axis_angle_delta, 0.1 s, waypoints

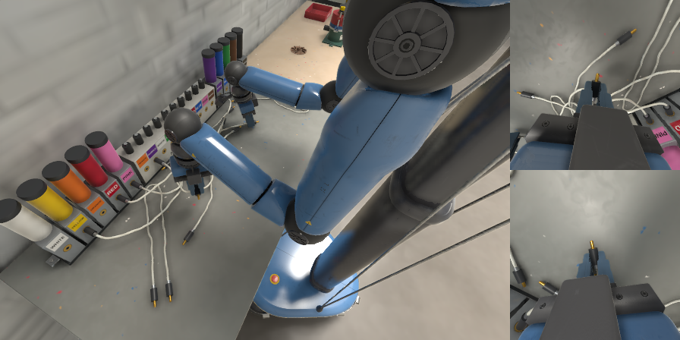R 429 -182 869, -17 -18 -97, -71 71 0, 14. L 387 207 938, -2 5 -100, 69 72 2, 14. Base. Camera 99 460 1507, 25 -55 -80, -88 -47 5

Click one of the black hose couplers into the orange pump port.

right position: -1.0 0.3 -1.2; rotation: -0.11 0.18 -0.98 5.5; gripper: 0.0
left position: 1.8 2.2 0.1; rotation: 0.08 0.06 -0.99 18.3; gripper: 0.0
base: 0.0 0.0 0.0
